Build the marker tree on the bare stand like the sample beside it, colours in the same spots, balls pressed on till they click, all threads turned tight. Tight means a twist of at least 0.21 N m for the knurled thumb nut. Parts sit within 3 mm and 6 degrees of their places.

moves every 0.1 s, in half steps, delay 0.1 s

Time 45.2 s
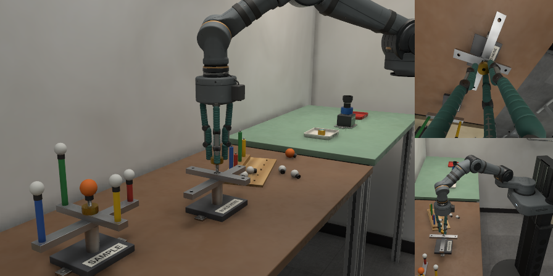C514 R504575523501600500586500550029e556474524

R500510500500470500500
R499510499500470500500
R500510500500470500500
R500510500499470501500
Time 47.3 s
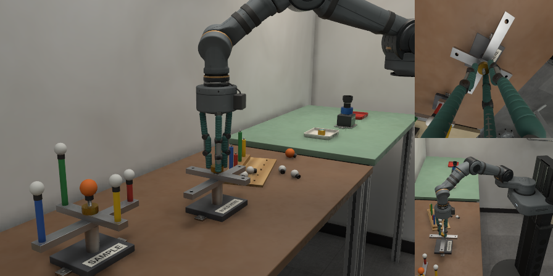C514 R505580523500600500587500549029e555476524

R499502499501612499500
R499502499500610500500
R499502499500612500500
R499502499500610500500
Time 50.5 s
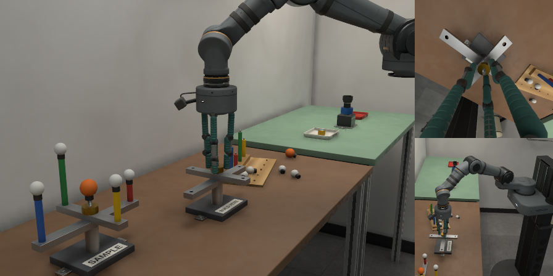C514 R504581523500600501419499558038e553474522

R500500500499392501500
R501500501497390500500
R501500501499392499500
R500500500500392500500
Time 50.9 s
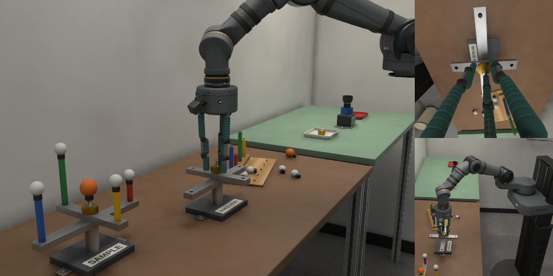C514 R504581523499600500402500480038e554474523

R499500499499388501500
R500500500499390501500
R500500500500390500500
R500500500500390500500
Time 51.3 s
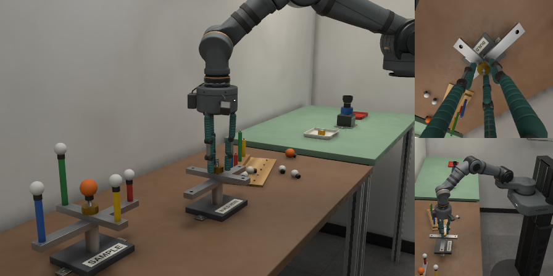C514 R504581523499600500448499415038e554474523

R499500499500390500500
R500500500500388500500e505510506
R500500500500390500500
R501500501497392500500
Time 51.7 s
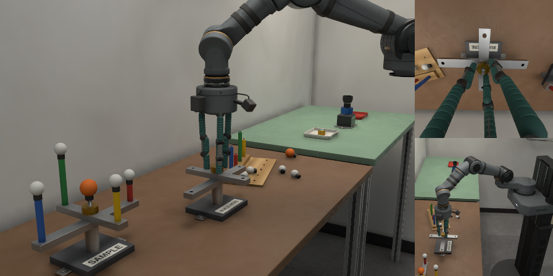C514 R504581523499600500529500404038e555475523

R500500500497390500500
R500500500500390500500
R500500500500390500500
R500500500500390500500
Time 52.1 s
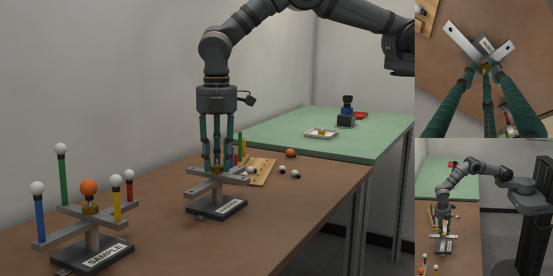C514 R504581523500600499590500456038e555476524

R500500500500390500500
R500500500499390501500
R500500500499390501500
R500500500500390500500
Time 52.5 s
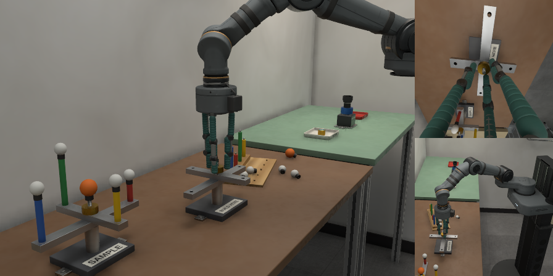C514 R504581523500600499589500546038e555477524

R500500500500400500487
R500500500500440500500
R500500500500484500500
R500500500500502500500
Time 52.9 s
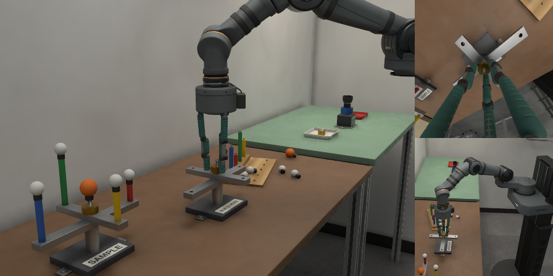C514 R504581523501600500549500587030e555477524

hold
hold
hold
hold
R500500500500546500500
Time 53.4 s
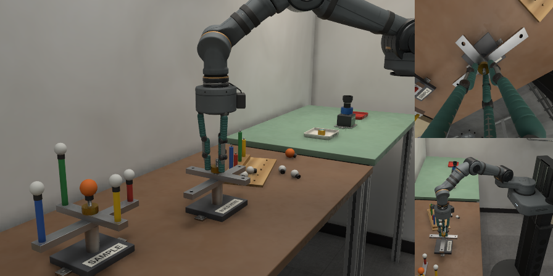C514 R504581523501600500551500586029e555477524

R500500500500592500500
R501500499500608500500e503502503
R501500499501608499500
R501500499501610499500
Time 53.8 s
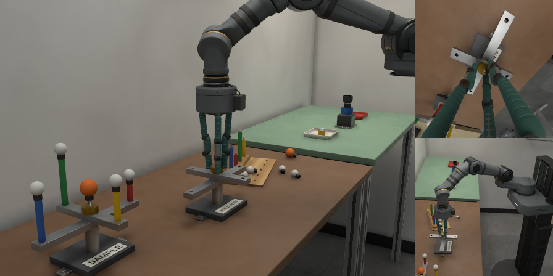C514 R504581523500600500592500538029e555477524

R501500499501608499500
R501500499500608500500
R500500497500610500500
R500500497500610500500
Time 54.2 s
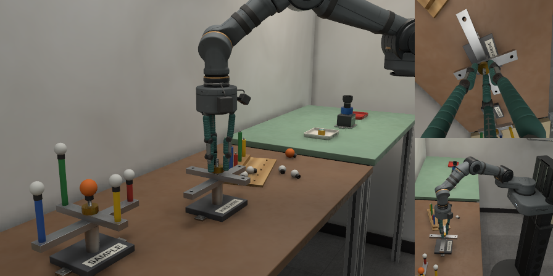C514 R504581523500600500591500459029e555476524

R500500497500610500500
R499500499499610499500
R499500499499608499500
R499500499501608499500e501504499
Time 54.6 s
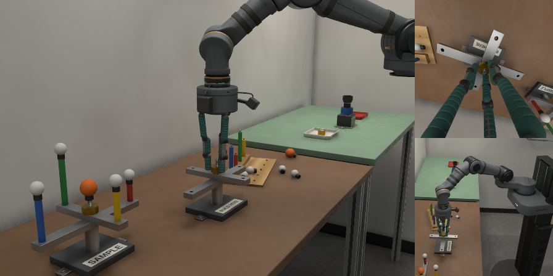C514 R505581523500600499531500405029e554475524

R499500499501610499500
R499500499500610500500
R499500499500608500500
R499500499500608500500
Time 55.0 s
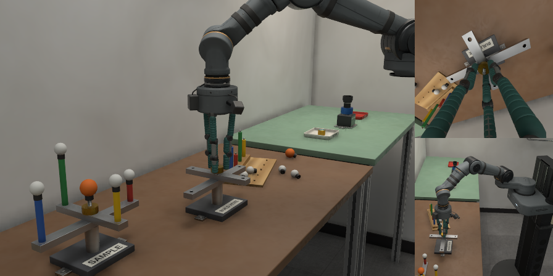C514 R505581523500600500461500408029e555475523

R497500500500610500500
R497500500500610500500
R497500500500608500500
R497500500501610499500
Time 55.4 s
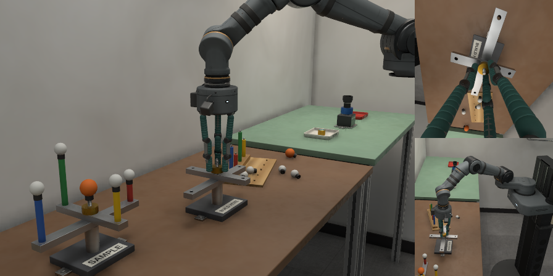C514 R505581523500600500406500466029e554474523

R497500500501610499500
R499500501503610500500
R499500501503608500500
R499500501501608499500e500502500
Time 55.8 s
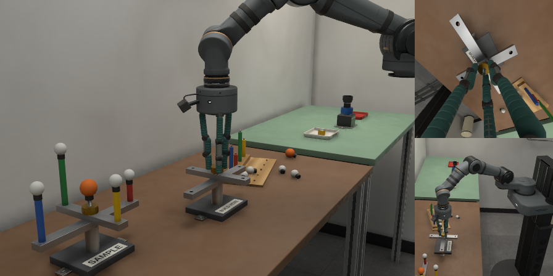C514 R505581523500600500411500546029e553474522

R499500501501610499500
R499500501501610499500
R500500500501602499510
R500500500501560499508
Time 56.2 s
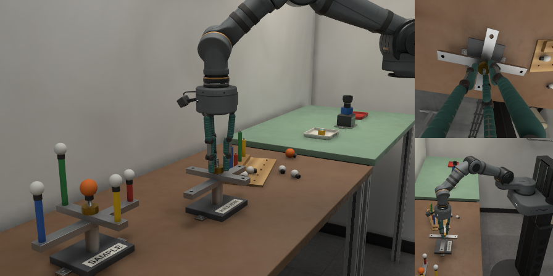C514 R504581523500600500483500598029e553473522

R500500500500508500500
R501500501500456500500
R501500501500416500500
R500502500500398500500
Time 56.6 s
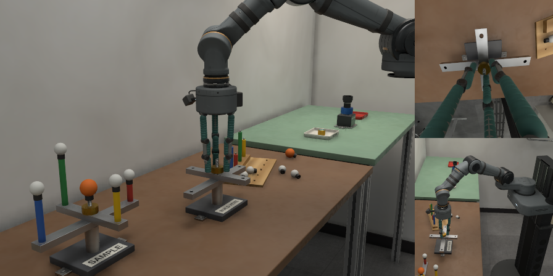C514 R504581523500600500485500599038e553473522

R500502500500392500500
R500500500500390500500
R500498500499390501500
R500500500499390501500
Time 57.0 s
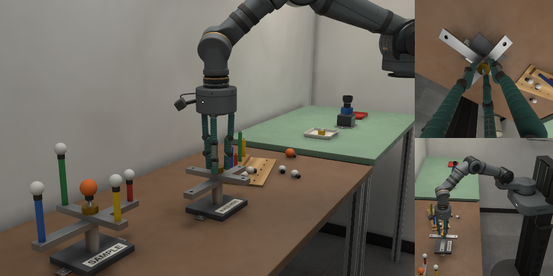C514 R504581523500600501419500558038e553474522

R500500500500390500500
R500500500500390500500
R500500500499392501500
R500500500499392501500e505508509
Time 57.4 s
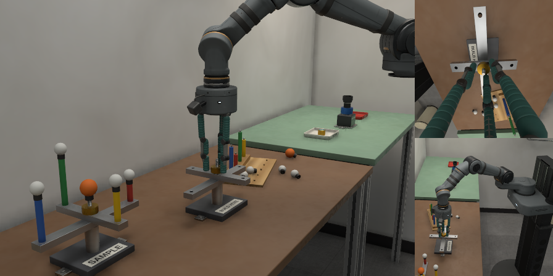C514 R504581523500600501402500480038e554474522

R500500500500390500500
R500500500500390500500
R501500499499390499500
R500500500499390499500
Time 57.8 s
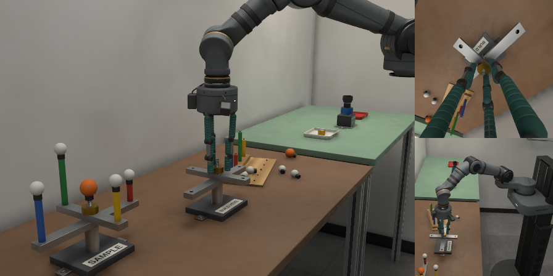C514 R504581523499600500448500414038e555475523

R500500500499390501500
R500500500499390501500
R500500500500390500500
R500500500500390500500
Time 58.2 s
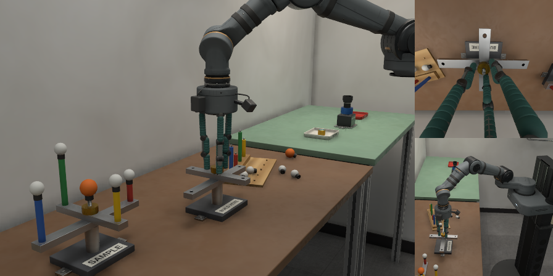C514 R504581523499600499528500404038e555475524

R500502500500390500500
R500500500500390500500
R500500500500390500500
R500500500500390500500
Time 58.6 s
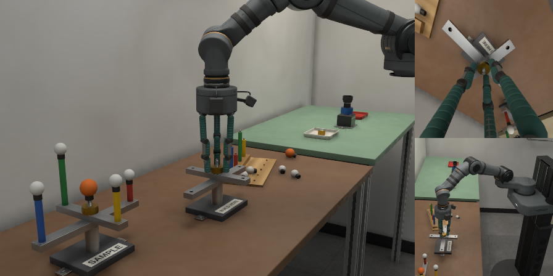C514 R504581523500600500590500456038e555476524

R500500500500392500500
R500500500499390501500
R501500501499390501500
R501500501500390500500e503508503
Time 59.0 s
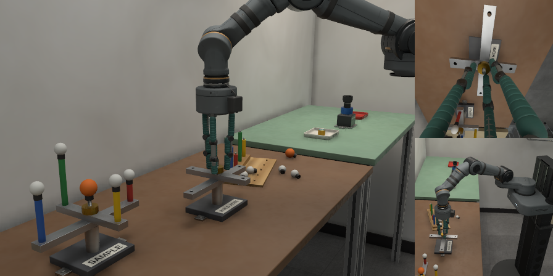C514 R504581523500600500589500545038e555476524

R499500499500396500487
R500500500500440500500
R500500500500484500500
hold
